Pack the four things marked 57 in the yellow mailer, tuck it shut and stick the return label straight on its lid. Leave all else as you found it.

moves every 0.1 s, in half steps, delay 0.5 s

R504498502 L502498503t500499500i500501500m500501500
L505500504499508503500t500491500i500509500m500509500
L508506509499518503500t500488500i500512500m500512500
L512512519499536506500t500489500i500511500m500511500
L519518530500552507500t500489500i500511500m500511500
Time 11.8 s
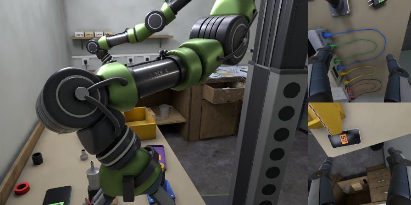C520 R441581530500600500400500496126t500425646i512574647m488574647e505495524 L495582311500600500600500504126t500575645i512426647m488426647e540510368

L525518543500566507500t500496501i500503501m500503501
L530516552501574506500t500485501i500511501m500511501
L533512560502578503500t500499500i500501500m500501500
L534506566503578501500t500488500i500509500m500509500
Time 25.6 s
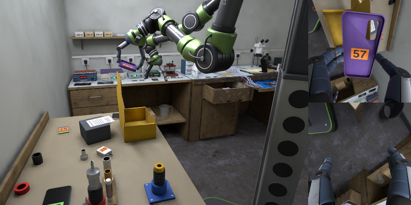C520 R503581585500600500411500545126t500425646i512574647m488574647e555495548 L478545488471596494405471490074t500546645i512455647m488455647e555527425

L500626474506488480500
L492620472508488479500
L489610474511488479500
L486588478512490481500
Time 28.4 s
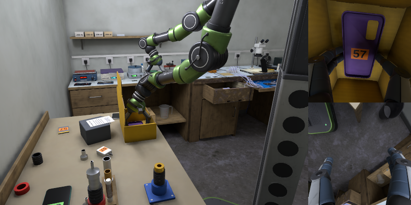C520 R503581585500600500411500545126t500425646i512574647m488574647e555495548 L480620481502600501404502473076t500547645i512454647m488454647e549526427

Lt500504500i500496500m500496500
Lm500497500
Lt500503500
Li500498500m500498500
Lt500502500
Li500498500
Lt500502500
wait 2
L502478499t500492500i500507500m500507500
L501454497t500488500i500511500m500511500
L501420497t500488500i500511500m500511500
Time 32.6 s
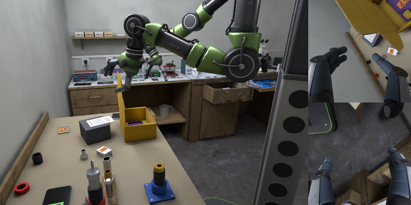C520 R503581585500600500411500545126t500425646i512574647m488574647e555495548 L459554442437568537558573464060t500539645i512462646m488462646e563529409

L477574472512434455500
L490574476510434456500
L499572479509434454500
L513570483508436452500
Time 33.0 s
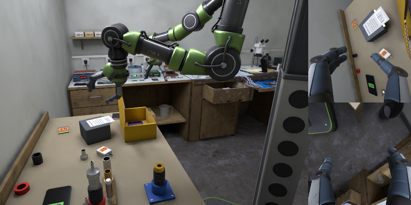C520 R503581585500600500411500545126t500425646i512574647m488574647e555495548 L448568434443579521582557506060t500539645i512462646m488462646e550528411

L520566487505436452500
L530560491504440453500
L535554495501442457500
L532542499501454464500
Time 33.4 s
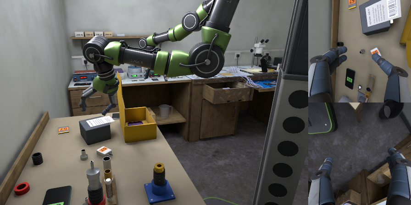C520 R503581585500600500411500545126t500425646i512574647m488574647e555495548 L445579430458590508585536538060t500539645i512462646m488462646e539525411

L526528500499466472500
L517514501499482484500
L509506499500492493500
L504500500
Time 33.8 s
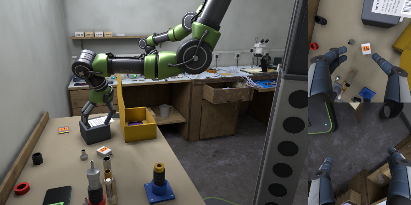C520 R503581585500600500411500545126t500425646i512574647m488574647e555495548 L449591428483599500572512569060t500539645i512462646m488462646e531523411

hold
hold
hold
L502514499
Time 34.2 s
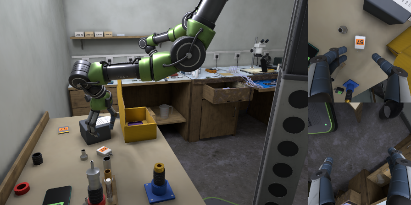C520 R503581585500600500411500545126t500425646i512574647m488574647e555495548 L453596428499600498558502581060t500539645i512462646m488462646e528521411

L500530500
L500554500
L498570501
L498580501
L498576501
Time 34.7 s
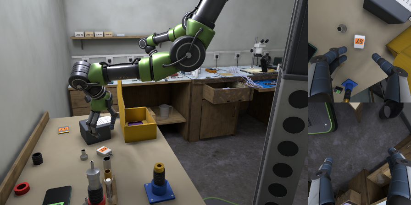C520 R503581585500600500411500545126t500425646i512574647m488574647e555495548 L454597428499600498558502581060t500539645i512462646m488462646e528521410

L500562500
L503544501
L503530501
L504520500
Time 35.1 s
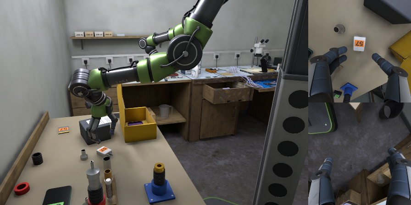C520 R503581585500600500411500545126t500425646i512574647m488574647e555495548 L453606428500600498558502581060t500539645i512462646m488462646e523519411

hold
hold
hold
L502498499
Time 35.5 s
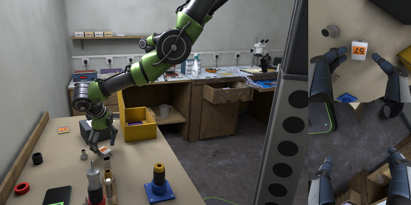C520 R503581585500600500411500545126t500425646i512574647m488574647e555495548 L453617428500600498558502581060t500539645i512462646m488462646e516515411

hold
hold
hold
hold
hold
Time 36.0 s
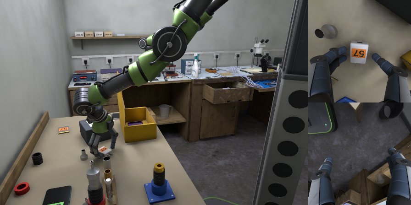C520 R503581585500600500411500545126t500425646i512574647m488574647e555495548 L453619428499600498558502581060t500539645i512462646m488462646e515514411

hold
L504496502
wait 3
Lt500496500i500504500m500504500
Lt500495500i500505500m500505500
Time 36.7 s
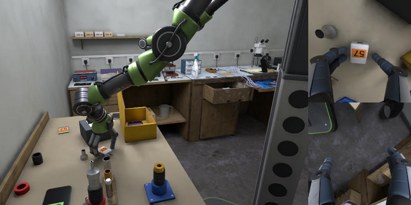C520 R503581585500600500411500545126t500425646i512574647m488574647e555495548 L453619428499600498558502581060t500539645i512462646m488462646e515514411

Lt500495500i500505500m500505500
Lt500495500i500505500m500505500
Lt500495500i500505500m500505500
Lt500495500i500505500m500505500
Lt500495500i500505500m500505500
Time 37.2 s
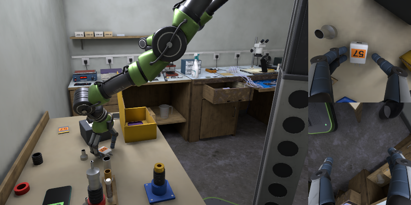C520 R503581585500600500411500545126t500425646i512574647m488574647e555495548 L453619428499600498558502581053t500535645i512466647m488465647e515514411

Lt500495500i500505500m500505500
Lt500495500i500505500m500505500
Lt500499500i500501500m500501500
Lt500495499i500504499m500504499
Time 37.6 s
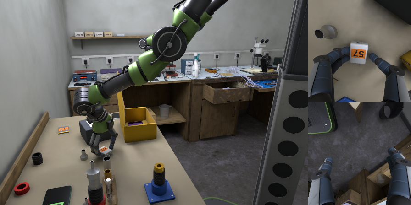C520 R503581585500600500411500545126t500425646i512574647m488574647e555495548 L453619428499600498558502581042t500530645i512471647m488471647e515514411

Lt500490497i500508498m500507498
Lt500486496i500510497m500510497
Lt500487496
Lt500487496i500511497m500511497
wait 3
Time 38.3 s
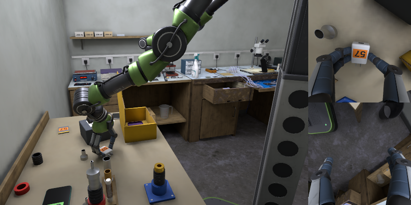C520 R503581585500600500411500545126t500425646i512574647m488574647e555495548 L453619428499600498558502581035t500526645i512474647m488473646e515514411

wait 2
R504494507499488503500t500508500i500492500m500492500 L503482498
R501492516499474506500t500512500i500488500m500488500 L503466498
R499486532499454510500t500511500i500489500m500489500 L502448499
R496480543499440513500t500510499i500490499m500490499 L497436502501500502500
R497474552497428514500t500511500i500489500m500489500 L482432504501504506500
R498472553497424511500t500511500i500489500m500489500 L463432509502508511500
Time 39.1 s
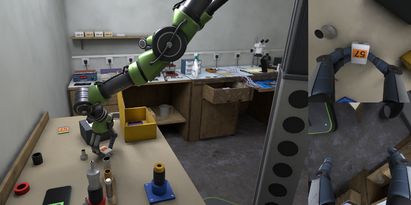C520 R503581585500600500410500544126t500427646i512571647m488571647e555495548 L453618428499600498558502581035t500526645i512474646m488474646e515514411

R499470555496422509500t500512500i500488500m500488500 L435434513503514517500
R499468555498420508500t500511500i500489500m500489500 L412432518504518521500
R499466555498420508500t500501500i500500499m500500499 L398424522505520527500
R498464553498420508500t500509500i500493500m500493500 L397418524506520529500
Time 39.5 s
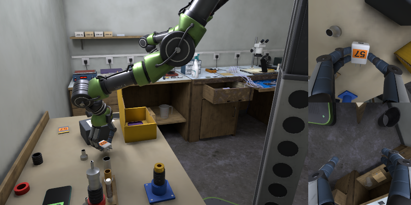C520 R502579591494600498401494514097t500442646i512556647m488556647e556496548 L452609429498600499559502581035t500526645i512474646m488474646e522518411

R501464551498420508500t500503500i500497500m500497500 L403416523506518529500
R504464552500420507500t500504500i500495500m500495500 L408420520506516529500
R503464550501420506500t500510498i500491499m500491499 L427436515506512525500
R503464550503420505500t500501500i500499500m500499500 L445454511506510517500
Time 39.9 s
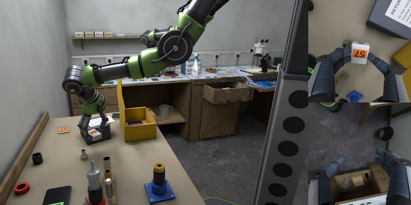C520 R501573602491599491408488463075t500453646i512546647m488546647e558496550 L436596432485599502566509574035t500526645i512474646m488474646e517515412

R502464548505420504500i500501500m500501500 L471472506504506510500
R502464548505420504500
R501464547508420505500t500498500
R502464548509420504500 L503498498
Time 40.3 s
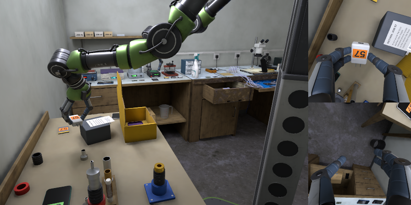C520 R501568610492599486431484429062t500460646i512539646m488539646e561498551 L422585435471596507571516569035t500526645i512474646m488474646e510511413

R502464548511420503500
R502462548513420501500
R502462548514424503500
R501466547514428503500
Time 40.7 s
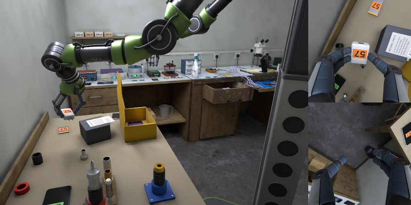C520 R501561620496599486477486404064t500459646i512540646m488540646e564499553 L417581436468594510572518567035t500526645i512474646m488474646e508509413

R502472537513442501500
R503480527511458503500
R501488513506476501500
hold
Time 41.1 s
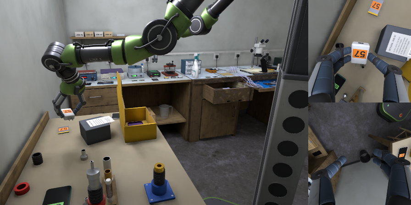C520 R500555628500600493523493403064t500459646i512540646m488540646e567500554 L417581436468594510572518567035t500526645i512474646m488474646e508509413

R503496501
hold
hold
hold
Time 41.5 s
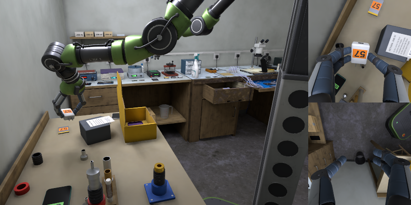C520 R500552633501600498545498411064t500459646i512540646m488540646e569501556 L417581436468594510572518567035t500526645i512474646m488474646e508509413

R503498498
R505496497
hold
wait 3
B500497504
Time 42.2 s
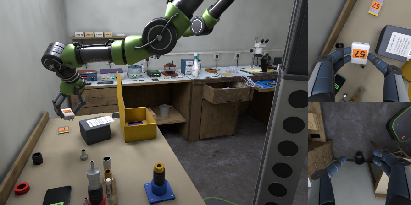C520 R501552633501600498546498411064t500459646i512540646m488540646e569501556 L417581436468594510572518567035t500526645i512474646m488474646e508509413

R503498498 B500493510
B499488518
B499483525
L504496502 B499477532
B500472540
B499467547
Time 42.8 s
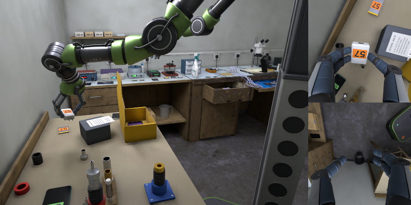C520 R500552633501600498547498412064t500459646i512540646m488540646e568501557 L418581435468594509571518568035t500526645i512474646m488474646e509509413

B499463553
B499459558
B500455564
B501452570
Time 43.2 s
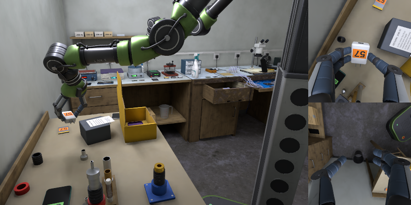C520 R488552630501600498555498416064t500459646i512540646m488540646e563501560 L424581426467594507565518574035t500526645i512474646m488474646e517509412

B501448575
B501446578
B500443581
B501442584
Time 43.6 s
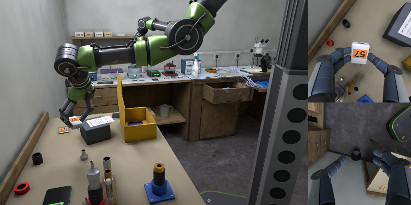C520 R470552624501600498566498425064t500459646i512540646m488540646e553501566 L435581413466594502554518582035t500526645i512474646m488474646e531509412

B501440587
B501439589
B501438589
B501438589
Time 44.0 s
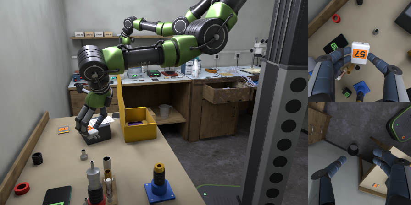C520 R441552607502600499582498443064t500459646i512540646m488540646e537501571 L459581395467594494532518593035t500526645i512474646m488474646e550509416

B502438589
B501439589
B501440587
B501442584
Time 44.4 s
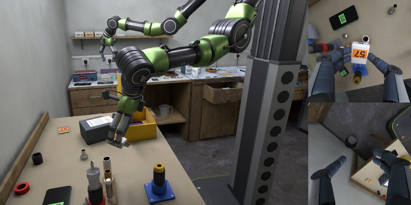C520 R417552584502600499594498465064t500459646i512540646m488540646e519501572 L487581382469594486508518598035t500526645i512474646m488474646e570509425

B501444580
B500446577
B500449573
B500452569
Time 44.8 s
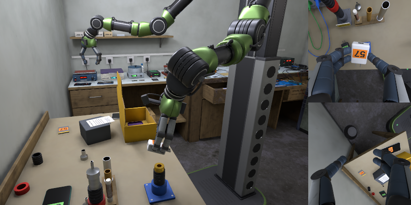C520 R399552555502600500599498490064t500459646i512540646m488540646e501501569 L518581377474594478483518597035t500526645i512474646m488474646e587509439

B500456563
B500460557
B500465551
B500469545
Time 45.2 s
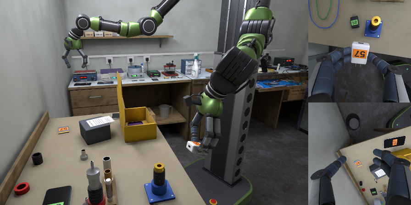C520 R390552526502600500599498512064t500459646i512540646m488540646e486501563 L545581379480594473462518591035t500526645i512474646m488474646e598509455

B499474538
B499479531
B499484524
B500489516
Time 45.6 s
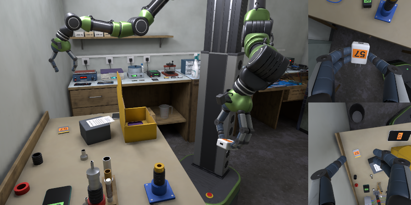C520 R387552506502600500596498527064t500459646i512540646m488540646e476501556 L562581384484594470449518584035t500526645i512474646m488474646e605509469

B500494508
hold
hold
hold
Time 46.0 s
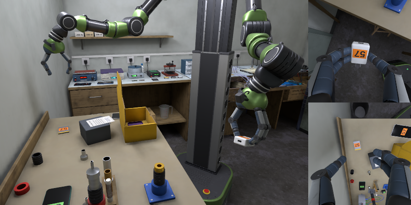C520 R387552492502600501593498537064t500459646i512540646m488540646e471501551 L574581388487594469440518578035t500526645i512474646m488474646e607509477

hold
hold
hold
hold
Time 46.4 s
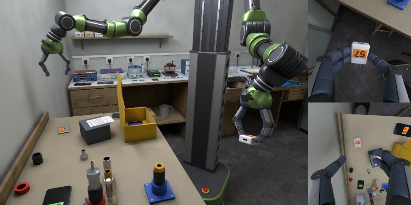C520 R387552489502600501592498539064t500459646i512540646m488540646e470501550 L576581389488594469439518577035t500526645i512474646m488474646e607509478

hold
hold
R503498501 L499498503500502500500
R501498490 L487494506496510498500
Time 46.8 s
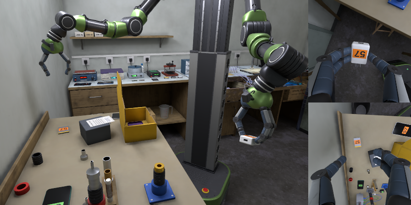C520 R388552489502600501592498539064t500459646i512540646m488540646e470501550 L577581389488594469439518577035t500526645i512474646m488474646e607509478

R499500479500498500500 L469490510491522496500
R495500463500496500500 L441484516485540495500
R495500454499496503500 L417478519480554494500
R496498455499496503500 L403472523476566492500
R498498466 L396470525474570493500
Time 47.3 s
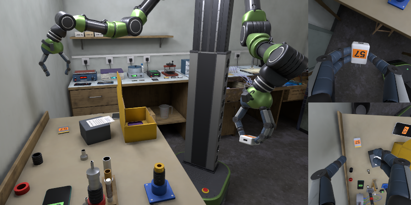C520 R388552489502600501592498539064t500459646i512540646m488540646e470501550 L576581389488594469439518577035t500526645i512474646m488474646e607509478

R500496481 L395468528472572494500
L395468528472572494500
L396466530471572492500
L398464529471572492500
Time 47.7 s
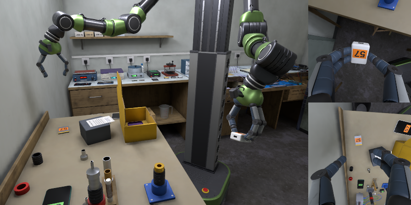C520 R386552481501600501591498541064t500459646i512540646m488540646e467495545 L564578392481591463464529589035t500526645i512474646m488474646e602510480

L398462529471572492500
L399462530471570492500
L398462533469570491500
L401462534469570491500
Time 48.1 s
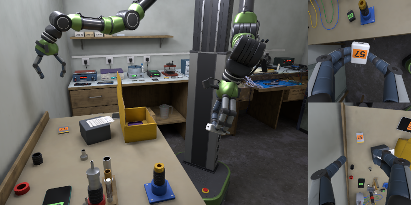C520 R386552478501600501591499541064t500459646i512540646m488540646e467493543 L545573396468586459505544589035t500526645i512474646m488474646e595511483

L403462533471568492500
L410462530474564493500
L429468526480552494500
L450476517483538496500
